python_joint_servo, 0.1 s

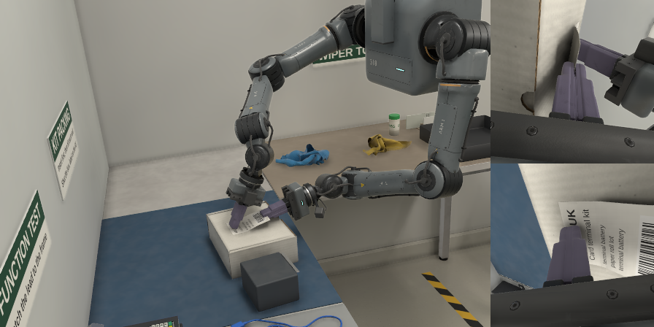R joints 71 7 -97 69 -59 -38 56, 588 -3 98, 45 -1 -89, -89 3 -45, 0. L joints 12 9 -74 82 66 -20 -72, 493 0 102, 98 -2 -21, 21 0 98, 0. Torso joints 495. Base. Camera 929 1284 797, -27 -89 -37, -94 33 -10
right.servo_j([1.235, 0.129, -1.701, 1.206, -1.024, -0.655, 0.974])
right.gripper.move(0.000)
left.servo_j([0.206, 0.149, -1.295, 1.434, 1.155, -0.357, -1.264])
left.gripper.move(0.000)
torso.move(0.495)
base.move(0.000, 0.000, 0.000)

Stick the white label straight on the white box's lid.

right.servo_j([1.225, 0.126, -1.708, 1.195, -1.005, -0.656, 0.962])
left.servo_j([0.205, 0.152, -1.295, 1.437, 1.155, -0.358, -1.265])
